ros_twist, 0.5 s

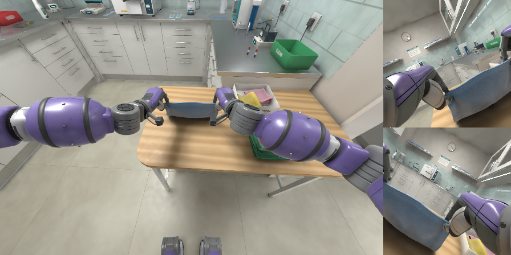R 578 -102 943, 51 13 -85, 86 4 52, 0, tips 14 40 123, 16 57 125, 7 45 63, -10 43 56. L 578 106 942, 48 -25 -84, -85 8 -52, 0, tips 15 -40 123, 16 -56 124, 6 -45 63, -10 -43 56. Base. Head 0 52. Camera 161 0 1310, 62 0 -78, 0 -100 0

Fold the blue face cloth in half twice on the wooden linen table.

right_twist: {linear: {x: -0.098, y: 0.000, z: -0.074}, angular: {x: -0.01, y: 0.03, z: 0.00}}
right_gripper: {position: 0.000}
right_thumb: {thumb_x: 0.000, thumb_y: 0.000, thumb_z: 0.000}
right_index: {index_x: 0.000, index_y: 0.000, index_z: 0.000}
right_middle: {middle_x: 0.000, middle_y: 0.000, middle_z: 0.000}
right_ring: {ring_x: 0.000, ring_y: 0.000, ring_z: 0.000}
left_twist: {linear: {x: -0.099, y: 0.000, z: -0.073}, angular: {x: 0.00, y: 0.03, z: 0.00}}
left_gripper: {position: 0.000}
left_thumb: {thumb_x: 0.000, thumb_y: 0.000, thumb_z: 0.000}
left_index: {index_x: 0.000, index_y: 0.000, index_z: 0.000}
left_middle: {middle_x: 0.000, middle_y: 0.000, middle_z: 0.000}
left_ring: {ring_x: 0.000, ring_y: 0.000, ring_z: 0.000}
cmd_vel: {linear: {x: 0.000, y: 0.000}, angular: {z: 0.000}}
head: {pan: 0.00, tilt: 0.00}
